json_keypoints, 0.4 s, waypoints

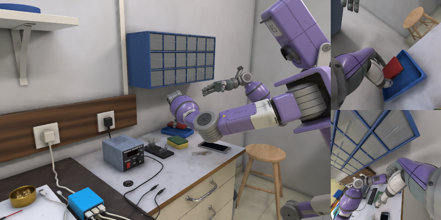R 592 -75 985, -10 95 -29, 99 7 -11, 96, tips 15 -12 123, 21 106 124, 4 106 125, -13 107 122. L 712 83 802, 41 -4 -91, -18 98 -12, 28, tips 15 -17 124, 16 -74 126, 6 -45 63, -10 -43 56. Camera -75 975 1180, 68 -69 -24, -71 -70 -1
{"right": {"points": [603.9, -189.0, 1019.8, 534.6, -78.6, 991.6, 649.7, -70.6, 979.0], "thumb": [14.9, -12.0, 123.1], "index": [21.1, 105.6, 124.2], "middle": [3.9, 106.3, 125.3], "ring": [-12.6, 106.7, 121.6]}, "left": {"points": [663.6, 87.4, 911.9, 708.2, 105.8, 799.5, 716.7, 59.5, 805.2], "thumb": [14.7, -16.6, 124.4], "index": [15.8, -73.7, 125.5], "middle": [6.2, -44.6, 63.2], "ring": [-9.9, -42.5, 55.7]}}

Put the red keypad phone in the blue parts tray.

{"right": {"points": [603.9, -188.9, 1019.9, 534.7, -78.5, 991.7, 649.7, -70.5, 979.2]}, "left": {"points": [665.6, 76.1, 888.0, 709.6, 97.6, 777.3, 715.3, 66.1, 778.1], "thumb": [17.1, -37.6, 120.4], "index": [17.4, -53.0, 120.5], "middle": [6.2, -44.6, 63.1], "ring": [-9.9, -42.6, 55.7]}}
